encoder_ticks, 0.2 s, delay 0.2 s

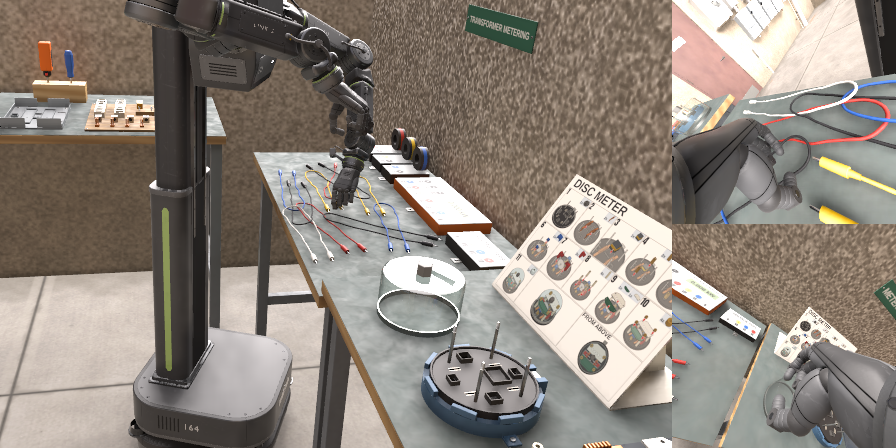R joints 31 109 -38 136 75 -41 36, 393 -345 357, 1 0 -100, 99 17 1, 12, tips 14 22 91, 14 56 91, 5 37 63, -8 34 56, -18 33 50. L joints 64 36 -120 97 97 -21 -56, 335 69 25, -1 0 -100, 19 98 0, 14, tips 14 -21 91, 14 -58 92, 5 -37 62, -8 -34 56, -18 -33 50. Torso joints 866. Base. Camera 536 -1633 731, -11 91 -40, 98 16 8
2398,3289,1612,3594,2905,1577,2462,12,14,22,91,14,56,91,5,37,63,-8,34,56,-18,33,50,2775,2458,682,3149,3149,1812,1405,14,14,-21,91,14,-58,92,5,-37,62,-8,-34,56,-18,-33,50,866,0,0,2048

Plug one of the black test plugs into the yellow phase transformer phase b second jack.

2398,3289,1612,3593,2905,1576,2461,12,14,22,91,14,57,92,5,37,63,-8,34,56,-17,33,50,2717,2440,712,3083,3185,1810,1330,14,14,-21,91,14,-58,92,5,-37,62,-8,-34,56,-18,-34,50,866,0,0,2048
